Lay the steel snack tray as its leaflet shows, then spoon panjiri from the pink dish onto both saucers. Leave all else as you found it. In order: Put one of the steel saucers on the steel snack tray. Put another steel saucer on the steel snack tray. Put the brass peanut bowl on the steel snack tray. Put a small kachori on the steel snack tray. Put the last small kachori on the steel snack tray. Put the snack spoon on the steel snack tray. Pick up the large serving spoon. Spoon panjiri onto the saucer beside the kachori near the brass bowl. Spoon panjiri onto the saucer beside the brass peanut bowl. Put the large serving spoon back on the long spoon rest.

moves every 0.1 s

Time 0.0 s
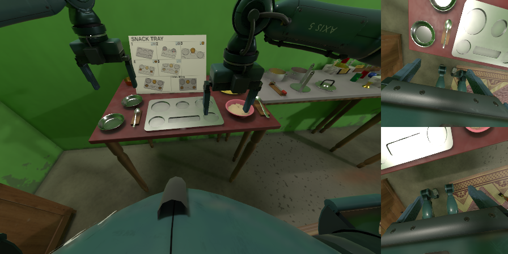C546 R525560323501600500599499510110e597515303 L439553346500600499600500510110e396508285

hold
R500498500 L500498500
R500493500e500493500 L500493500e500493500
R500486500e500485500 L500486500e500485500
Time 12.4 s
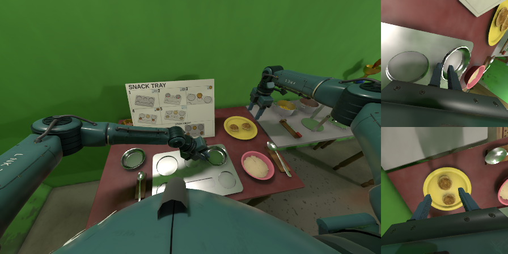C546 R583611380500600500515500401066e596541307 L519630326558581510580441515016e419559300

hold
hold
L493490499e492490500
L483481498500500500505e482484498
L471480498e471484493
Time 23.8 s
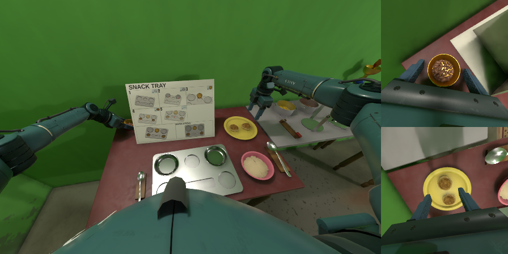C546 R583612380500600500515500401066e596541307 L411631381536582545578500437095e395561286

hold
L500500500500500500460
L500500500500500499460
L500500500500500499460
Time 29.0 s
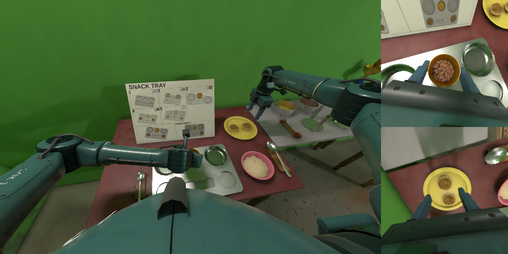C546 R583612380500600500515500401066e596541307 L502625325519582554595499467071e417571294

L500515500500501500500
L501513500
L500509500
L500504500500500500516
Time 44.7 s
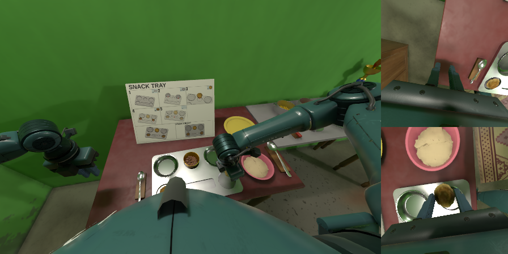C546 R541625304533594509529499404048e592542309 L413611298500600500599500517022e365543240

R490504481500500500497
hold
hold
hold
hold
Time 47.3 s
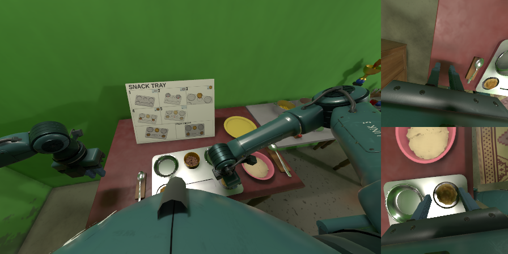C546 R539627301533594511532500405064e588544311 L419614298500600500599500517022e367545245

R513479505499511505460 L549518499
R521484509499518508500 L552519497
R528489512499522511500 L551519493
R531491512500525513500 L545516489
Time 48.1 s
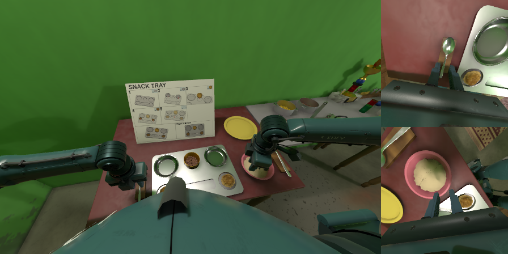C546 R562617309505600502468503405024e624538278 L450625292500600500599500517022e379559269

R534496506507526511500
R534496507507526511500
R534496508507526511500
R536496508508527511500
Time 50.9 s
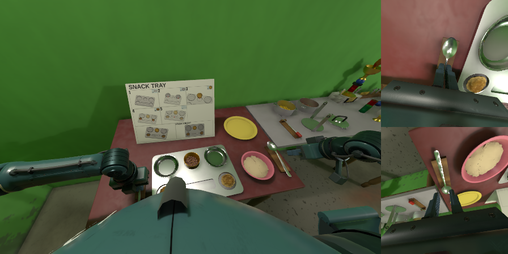C546 R603611321493588547401501485024e633541228 L450632292501600501599499517006e380562268

hold
hold
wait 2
L502488500
L505476500500503500500e500489507
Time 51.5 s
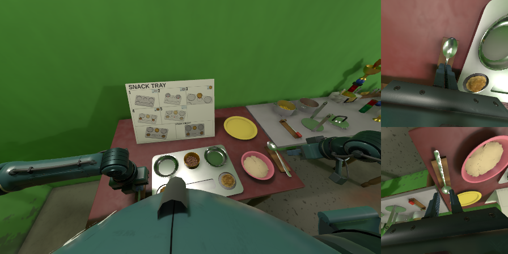C546 R603611321494588547401501485024e633541228 L451631292501600501599499517005e380561268

L512477501500509500500
L520485501499516500500
L528493502500523501500
L534497503500527501500
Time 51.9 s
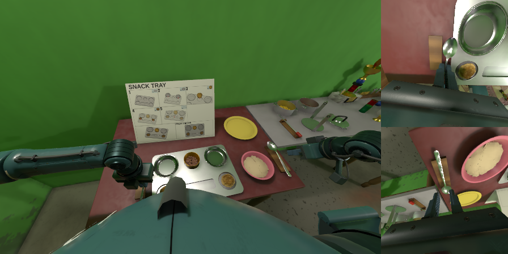C546 R603611321494588547401501485024e633541228 L458623293501600500600499494005e385559276

L537499502500529500500
L537499502500530500500
L537500501501530500500e534500527
L537500500500529500500
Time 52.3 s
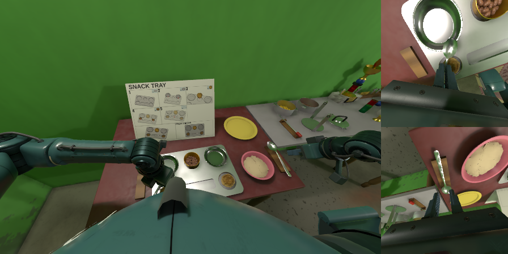C546 R603611321494588547401501485024e633541228 L474623293501600500588500452005e399561289

L537500501500529500500
L536501501500529500500
L536503501501529500500
L536505501501529500500
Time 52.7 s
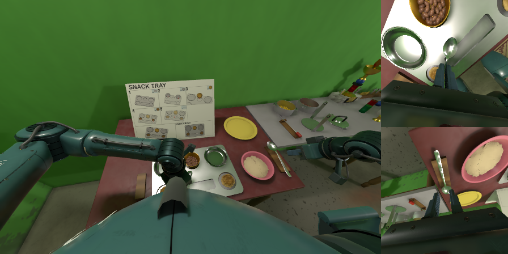C546 R603611321494588547401501485024e633541228 L490624294501600500559500419005e415561298

L534507501500528500500
L531508501500525500500
L524506501500519499500
L516505500500513499500
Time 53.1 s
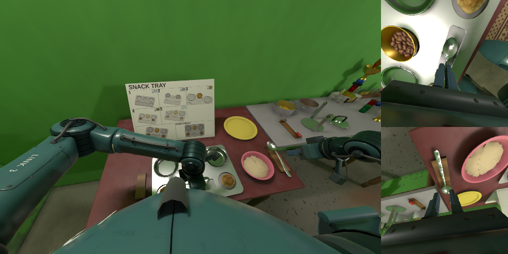C546 R603612321494588547401501485024e632541228 L503627294501600500525500403005e428562301

L508503500500507500500
hold
hold
hold
hold
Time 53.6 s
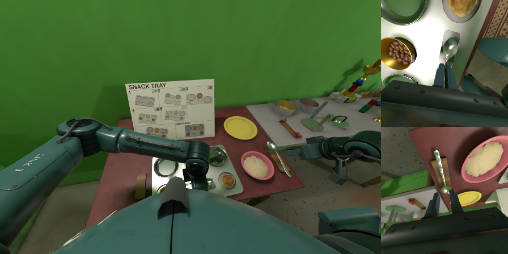C546 R603611321493588547401501485024e633541228 L505628294501600500519500402005e430562302

hold
hold
L499506499
L498512497
L498514498500499501500
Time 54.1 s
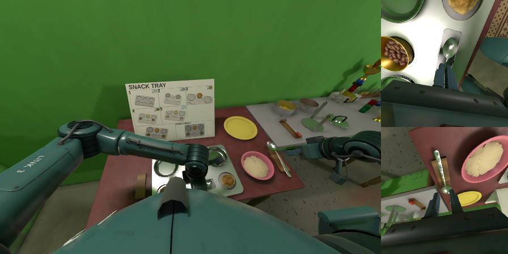C546 R603611321493588547401501485024e633541228 L505631293501600500520500402005e430563301

L499513499
L500509499
L500504500500500500510
L500501500499500500509
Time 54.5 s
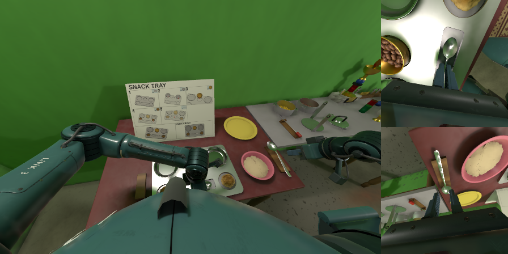C546 R603611321494588547401501485024e633541228 L505634293500600500520500402010e431565301

hold
hold
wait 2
R500514500 L500487500e499490504
R500527500 L497475500501500499540
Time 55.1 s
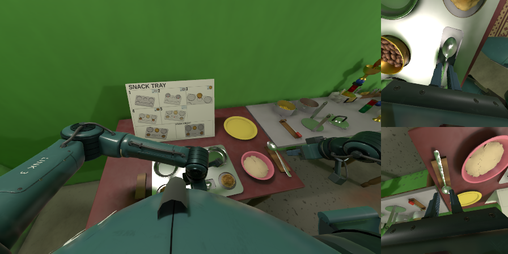C546 R603614321494588547401501485024e633541229 L505632293500600499520499402014e431564301

R500532501 L485472501501500500540
R500529500 L471476502500500500540
R499518500 L459482503499500500540
L452487503500500500538
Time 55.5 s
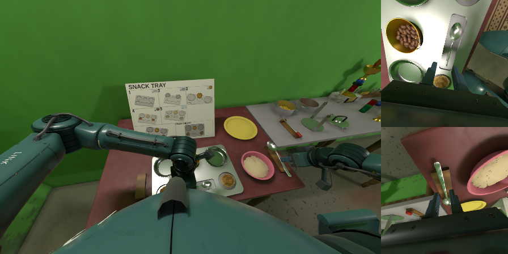C546 R603625321493588546401500485024e633540235 L493622294501600500520499402041e418557300

L449489504
L449490505
L449490506499500501500
L448489507e455480470
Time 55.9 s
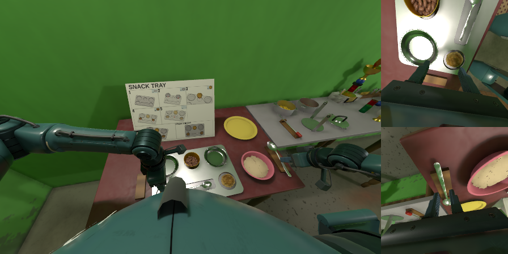C546 R603625321493588547401500485024e633540235 L471617296501600500520500402070e396551290

L448489507
L448489506
L449489505
L448489505
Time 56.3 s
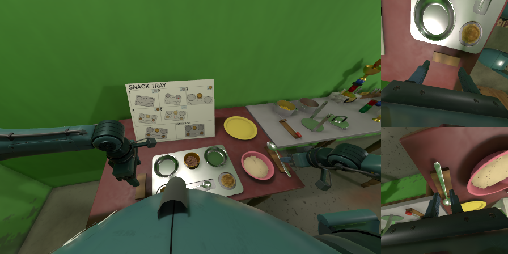C546 R603625321493588547401500485024e633540235 L449612299501600499520499402070e379544273

L449489503
L448489501500500501500
L448488500
L449488499
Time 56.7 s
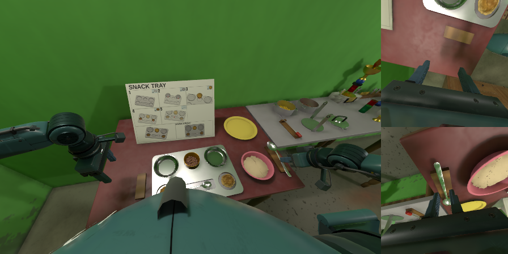C546 R603625321493588547401500485024e633540235 L426607300501600500520500402070e368540253

L456490497
L466492497
L481496498
hold
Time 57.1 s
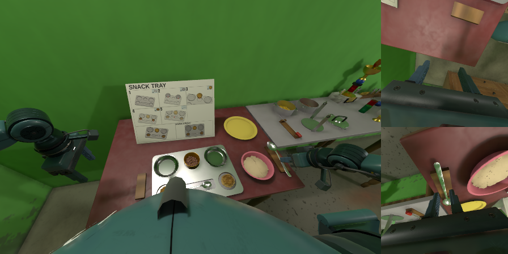C546 R603625321493588547401500485024e633540235 L412604299501600500520500402070e365539240

L500500500
hold
R500501500
R500506501499500500500
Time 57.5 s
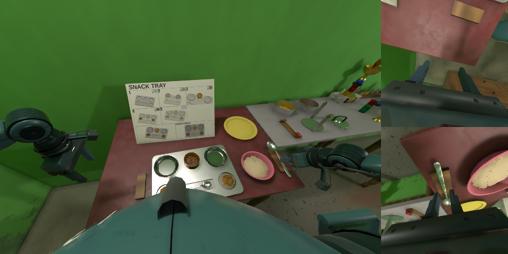C546 R603625321493588547401500485024e633540235 L412604299500600500520500402070e365539240

R500512502498500500500
R500515502
R500514501
R501511500
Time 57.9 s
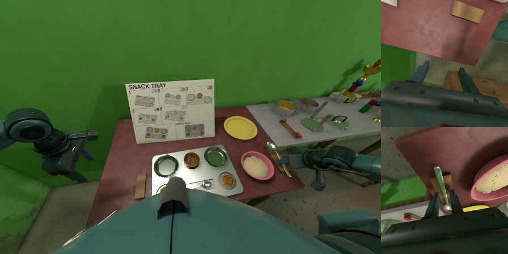C546 R603631321493589545401500485024e634540240 L412604299500600500520500402070e365539240

R500507500500500501500e501498507
Re500498504
R500502499500500500476
hold
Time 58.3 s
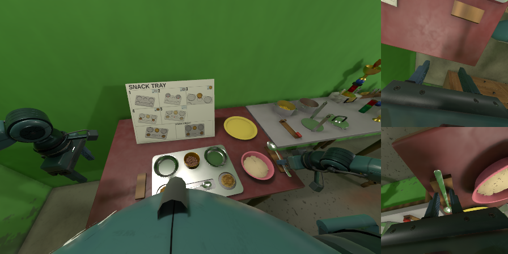C546 R603633321493589545401500485024e634539242 L412604299500600500520500402070e365539240

hold
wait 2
R500502500
hold
hold
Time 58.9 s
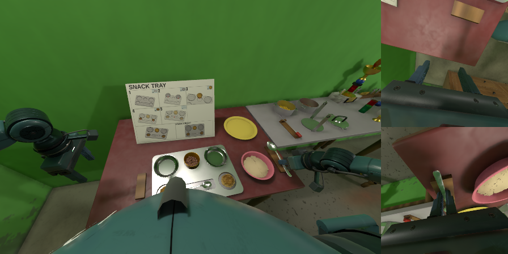C546 R603632321493589545401500485008e634539241 L412604299500600500520500402070e365539240

R499489499499499501500
R499478498497498501500
R497474496494495502500
R494477492490490505500
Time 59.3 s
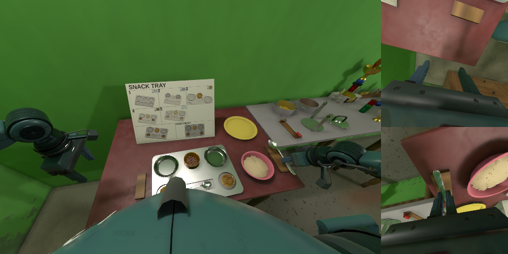C546 R603625320490591541402497482008e634538237 L412604299500600500520500402070e365539240

R492481488486485507500
R491484485483482507500
R490486483480481507500
R490488482479480505500
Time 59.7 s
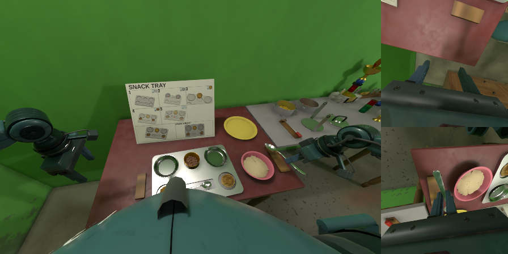C546 R599618314474596513410481461008e634538239 L412604299500600500520500402070e365539240

R491488481478480504500
R493488481478480503500
R494489482478480502500
R495490482478480500500
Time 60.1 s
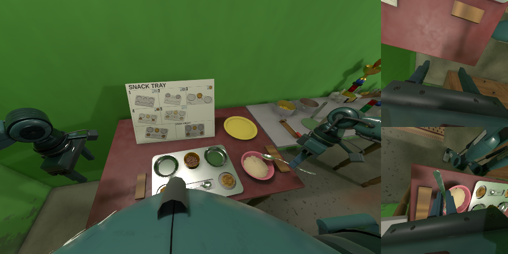C546 R596613306471592474425461446008e633538252 L412604299500600500520500402070e365539240

R496492483480482499500
R497493485483484498500
R498495489486487497500
R499497493491491498500
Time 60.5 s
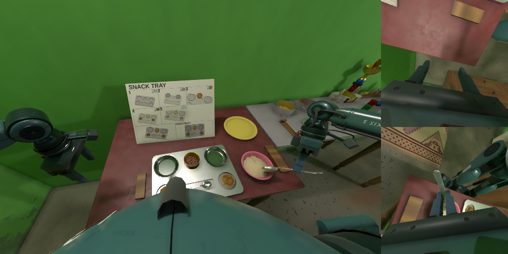C546 R595610300484582445438448441008e630539264 L412604299500600500520500402070e365539240

R500498496495496499500
hold
hold
hold
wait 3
